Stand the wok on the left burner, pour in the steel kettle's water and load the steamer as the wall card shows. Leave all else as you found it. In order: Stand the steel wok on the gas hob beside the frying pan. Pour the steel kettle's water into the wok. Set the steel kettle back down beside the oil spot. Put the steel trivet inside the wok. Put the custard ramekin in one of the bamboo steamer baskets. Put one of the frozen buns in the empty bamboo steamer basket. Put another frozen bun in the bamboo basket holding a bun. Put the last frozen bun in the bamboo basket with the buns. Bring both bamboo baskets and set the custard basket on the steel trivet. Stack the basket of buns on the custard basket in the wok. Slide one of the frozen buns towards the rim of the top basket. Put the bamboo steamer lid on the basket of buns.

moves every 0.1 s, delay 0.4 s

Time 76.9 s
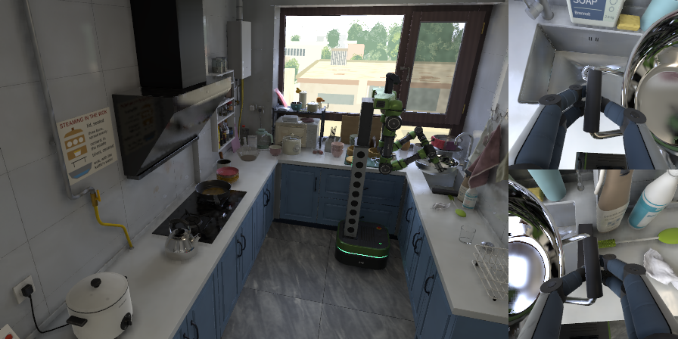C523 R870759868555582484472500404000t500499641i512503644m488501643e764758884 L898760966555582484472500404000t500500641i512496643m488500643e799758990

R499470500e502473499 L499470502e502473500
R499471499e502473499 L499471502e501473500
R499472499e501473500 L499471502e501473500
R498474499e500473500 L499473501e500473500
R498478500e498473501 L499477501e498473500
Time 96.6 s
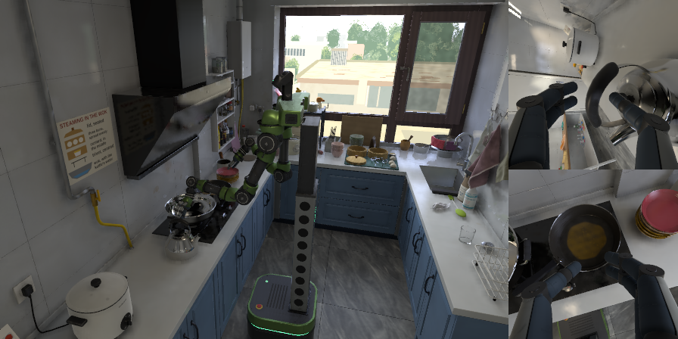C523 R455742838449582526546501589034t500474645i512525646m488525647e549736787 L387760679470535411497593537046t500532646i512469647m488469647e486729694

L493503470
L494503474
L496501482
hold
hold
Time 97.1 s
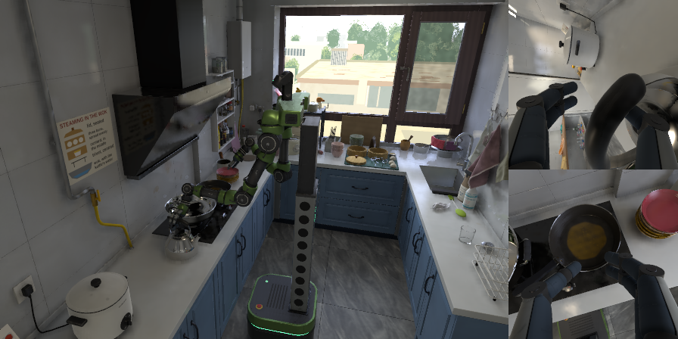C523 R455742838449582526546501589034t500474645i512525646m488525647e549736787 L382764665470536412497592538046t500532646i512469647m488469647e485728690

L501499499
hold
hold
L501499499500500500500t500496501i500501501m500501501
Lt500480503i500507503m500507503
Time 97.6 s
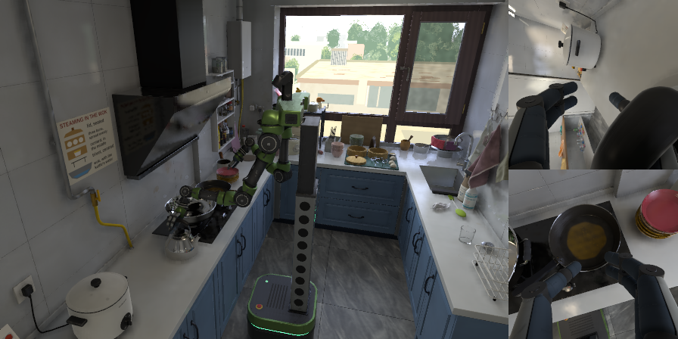C523 R455743838449582526546501589034t500474645i512525646m488525647e549736787 L381764660470535412497592538046t500532646i512469647m488469647e484728689

Lt500458500i500514508m500514508
Lt500442490i500519508m500519508
Lt500446481i500517505m500517505
Lm500512501
Lt500476484i500509499m500509499
Lt500485491i500514498m500514498
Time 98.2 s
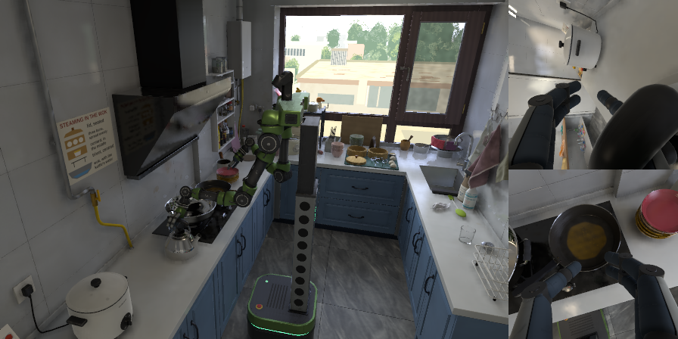C523 R455743838449582526546500589034t500474645i512525646m488525647e549736787 L381765660470534411497593537001t500496648i512478655m488478655e484728689

Lt500492494i500561464m500561464
Lt500506500i500571403m500571402
Lt500513500i500530369m500530367
Lt500511498i500489382m500488381
Lt500503497m500464418
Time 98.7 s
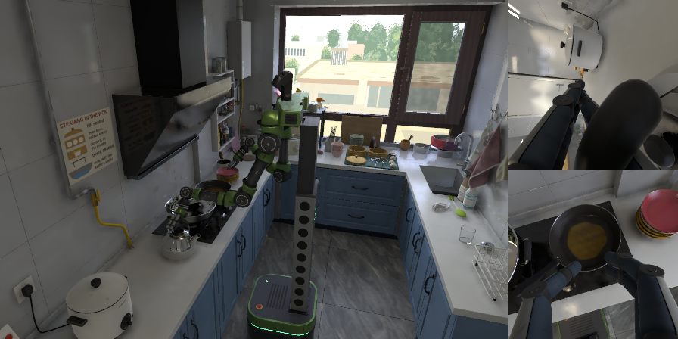C523 R455742838449582526546500589034t500474645i512525646m488525647e549736787 L381765660469533411497593535000t500485647i512487656m488487656e484728689

Lt500500498i500467451
Lt500501499i500470455m500469455
Lt500501498i500470456m500469456
L506497499t500504499i500469457m500468457
L512496497t500506499
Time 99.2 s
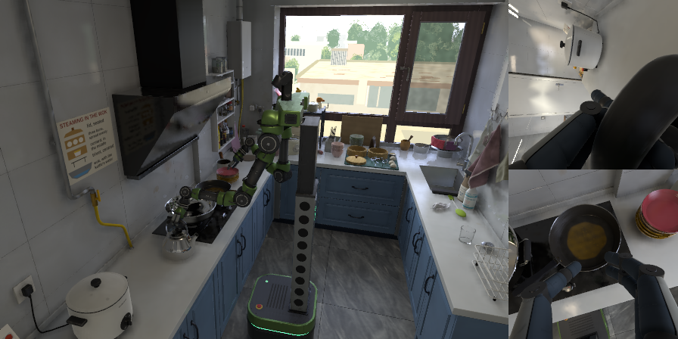C523 R455742838449582526546500589034t500474645i512525646m488525647e549736787 L381765660470534411497593536000t500505648i512535568m488534567e484728689

L519495494t500502499i500468459m500468459
L524494492503501500500t500501498m500467461
L526490490i500468462
L524484487503501501500t500501498i500468462
L518473484503501502500
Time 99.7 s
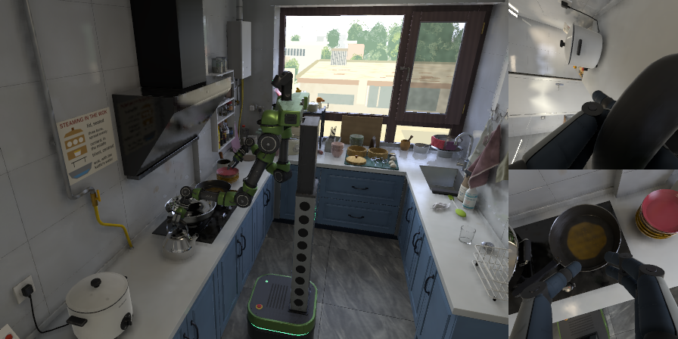C523 R455743838449582526546500589034t500474645i512525646m488525647e549736787 L383764659470534411497593536000t500508646i512535564m488534563e486729688

L510461482504500504500i500468462
L504453483504500505500t500506501
L502449485505501506500t500502500i500469462m500467463
L501446489505502505500m500467463
L501444493505503505500
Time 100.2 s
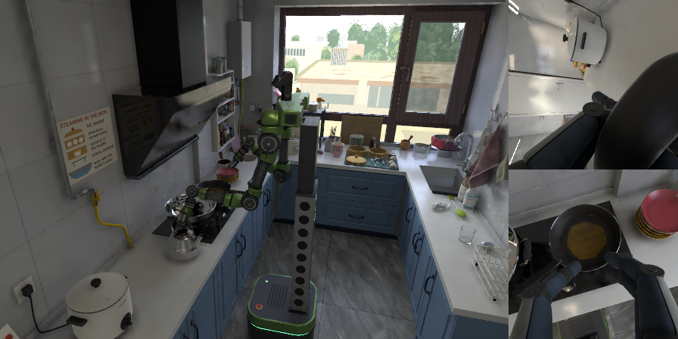C523 R455742838449582526546500589034t500474645i512525646m488525647e549736787 L391758653468534412495592538000t500507643i512535563m488535562e496732686

L501442497505505505500
L501441500505506505500m500468463
L501441505505507505500
L500442511506508506500i500470463
L499449523506510505500i500470462m500468463
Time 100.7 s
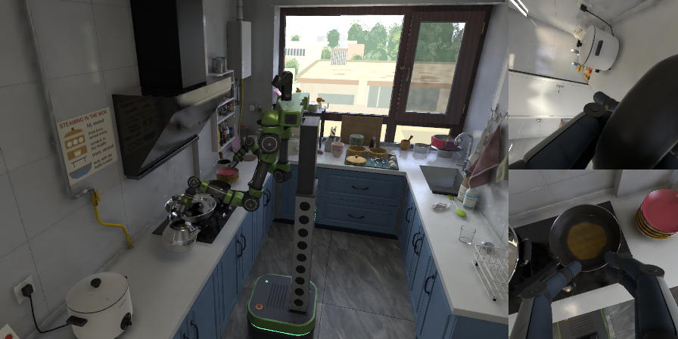C523 R455742838449582526546500589034t500474645i512525646m488525647e549736787 L391737648462534414489591540000t500509643i512535562m488535560e495732684

L498459537506513504500m500468462
L497472550505514502500
L497483557505514501500m500469462
L497491560505514500500
L497495560505514500500
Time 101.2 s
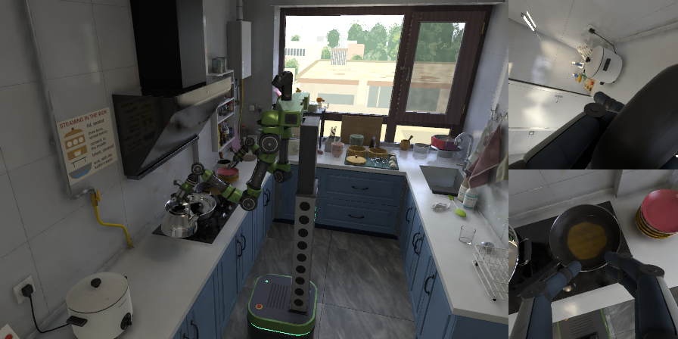C523 R455742838449582526546500589034t500474645i512525646m488525647e549736787 L389716654448533421487588545000t500510643i512535562m488535560e492731685

L497497560505514500500
L497497560505514500500t500500501
L497497561505514499500t500499501m500469461
L497497561505514499500
L497497561505514499500t500499500i500471462
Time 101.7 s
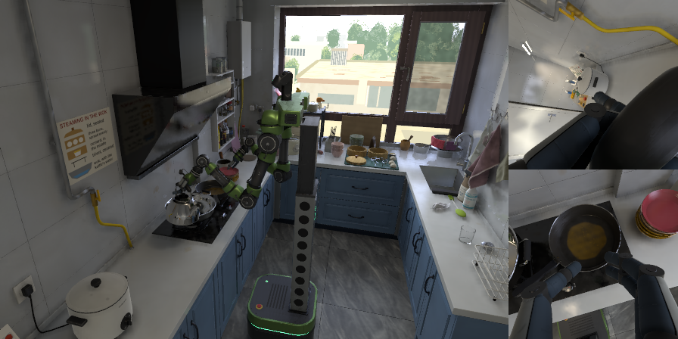C523 R455742838449582526546500589034t500474645i512525646m488525647e549736787 L387713678432533434495587549000t500510643i512535562m488535560e492731690

L497497560505514499500
L497496559505514499500m500466460
L496496559505514499500m500462459
L496496560505515499500m500459459
L496496560505515498500m500463459
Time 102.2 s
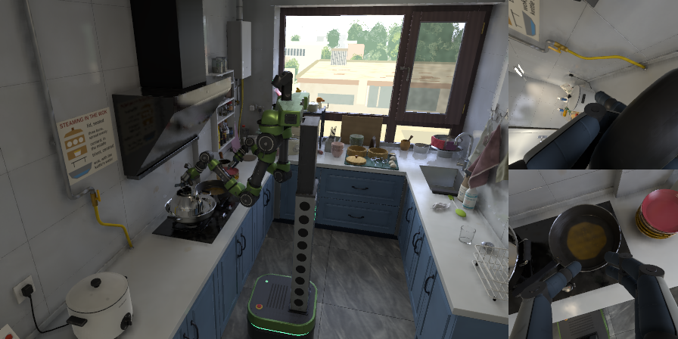C523 R455743838449582526546500589034t500474645i512525646m488525647e549736787 L385713704420534450504586551000t500511645i512536561m488535560e492731695

L497497559504515498500m500468460
L497497558504514498500i500471461m500470461
L497497558504514498500m500466459
L496497559504514498500t500499500m500462459
L496496560504515498500m500458458
